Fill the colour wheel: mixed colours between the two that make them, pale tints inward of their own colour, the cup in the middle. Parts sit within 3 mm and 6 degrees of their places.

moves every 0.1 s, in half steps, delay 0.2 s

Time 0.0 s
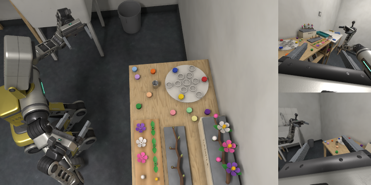C563 R413741341542507591589478461110e392809285 L403748447551509415414501449110e343808501

hold
R500496500 L500496500
R500486500e500486500 L500486500e500486500
R500472500e499472502 L500472500e498470499
R500458500e500458500 L500458500e500458500
R500450500e501448496 L500450500e504452501
R500446500e502446494 L500446500e506448502
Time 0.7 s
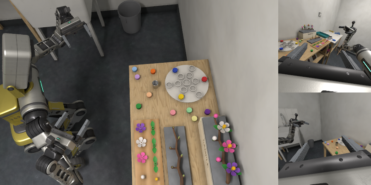C563 R413737341542507591589478461110e392806285 L403744447551509414414501449110e343805501

R500452500e501452498 L500452500e502454501
R500456500e500456500 L500456500e500456500
R500458500e500458500 L500460500e498458499
R500458500e500458500 L500458500e500458500
R500460500e499460502 L500460500e498460499
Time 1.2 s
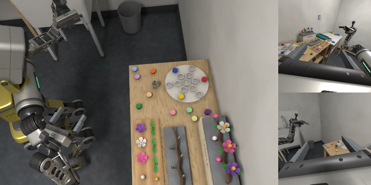C563 R413723341542507591589478461110e393792284 L403731447551509415414501449110e344792501

R500458500e499460502 L500458500e498458499
R500456500e500456500 L500456500e500456500
R500460500e500460500 L500458500e500458500
R500470500e498470506 L500470500e494468498
R500484500e500484508 L500484500e492482498
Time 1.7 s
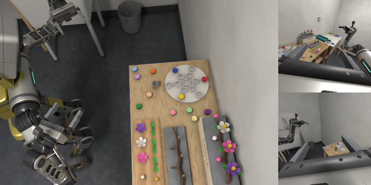C563 R413712341542507591589478461110e393781284 L403719447551509415414501449110e344780501

hold
hold
hold
hold
hold
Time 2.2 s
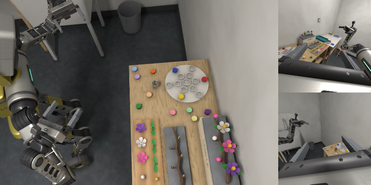C563 R413709341542507591589478461110e393777285 L403716447551509415414501449110e343776501

B504500498
B513500494
B526500488
B539499482
B549499477
B557499473
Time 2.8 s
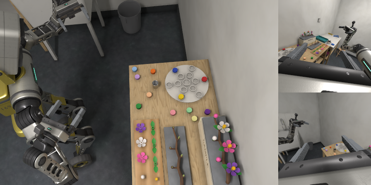C563 R418709341544507590588478458110e396777286 L411716448549509413413501451110e350776503

B562498470
B565498469
R500500498 B564498470
B560499472
B554499474
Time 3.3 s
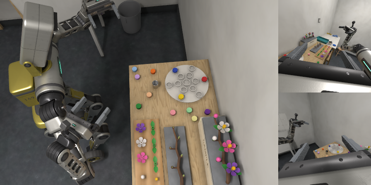C563 R444709342553507584583478449110e414777290 L447716449540509409408501460110e390776510

B546499478
B535499483
R498500500 B522499489
B509500495
hold
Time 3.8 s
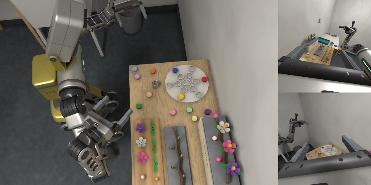C563 R464709341560507580579478442110e432777291 L477716447532509406405500468110e429776513

hold
hold
hold
hold
hold
R502488502
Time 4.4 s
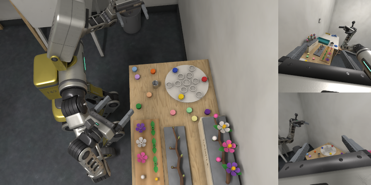C563 R464709341560507579579478442110e432777291 L476716447532509406405501468110e430776513

R507476509500500502500
R518472526498502504500
R529478540496504506500
R522488532e507470489
Re524494506
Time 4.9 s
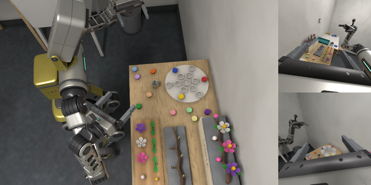C563 R467704346561510579579479442110e431769287 L476716447532509406405501468110e430776513

Re535506517
Re539504519
Re542502521
Re540500521
R502500500500500500460e538500521
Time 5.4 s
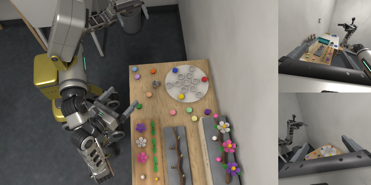C563 R468704347561511578578479441110e437768289 L476716447532509406405501468110e430776513

R516508527498500504460e523496512
R539518563493504509460e506484496
R549532588491506513475e489472483
R549540592491506515500e482460474
R540542583493506513500
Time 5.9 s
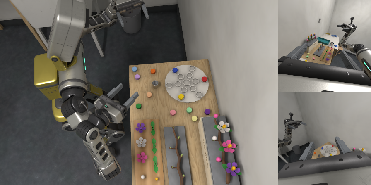C563 R474706356562516577578481441055e444767293 L476716447532509406405501468110e430776513

R531538569493506511500
R523536560493506511500e491440481
R521538558493506511500e514450497
R523540560493504511500e548472522
R523540562493504511500
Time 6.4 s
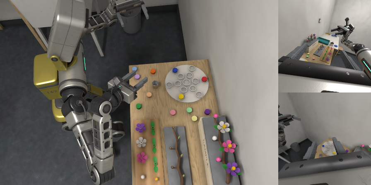C563 R483717376564529571577486437052e440753286 L476716447532509406405501468110e430776513

R523548568493506513500
R522556578491506515500
R521564586489508517500
R521570588489508517500
R517574586489508517500
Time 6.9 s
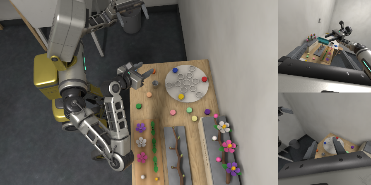C563 R489730394562542566575491435052e459750299 L476716447532509406405501468110e430776513

R515576583489508517500
R514578581489508517500
R510580579491506517500
R508584575491506515500
R506588571491506513500
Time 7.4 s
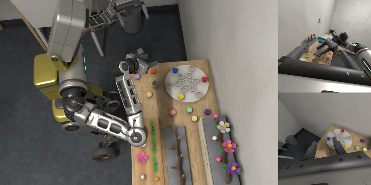C563 R493750417559559556571495430052e476754324 L476716447532509406405501468110e430776513

R503590566493506513500
R501594562493506513500
R500598556493504511500
R498600550495504510500
R497602540495504508500
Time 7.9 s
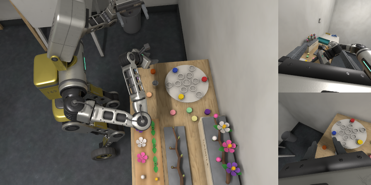C563 R495777437553571547567499426052e478765345 L476716447532509406405501468110e430776513

R498600530496502506500
R498588520498500504500
R499570510500502504500
R498548504
R498532502
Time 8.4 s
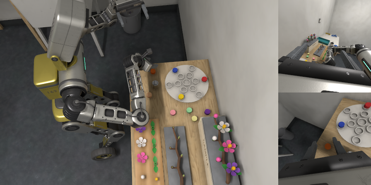C563 R494800444550574544566500425052e475774350 L476716447532509406405501468110e430776513

R500516500
hold
hold
R500502498
R502514496
R504528494
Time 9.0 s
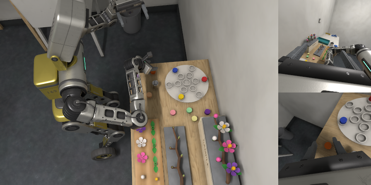C563 R494806444550575543565500424052e473778350 L476716447532509406405501468110e430776513

R506540494
R504544494
R502538496
R500528498
R498518500
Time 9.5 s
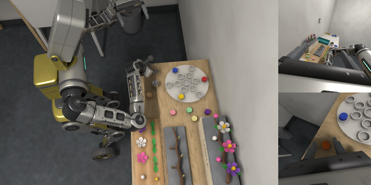C563 R495813443550575543565500424052e471781348 L476716447532509406405501468110e430776513

R500510500
hold
hold
R500500500500500500472
hold
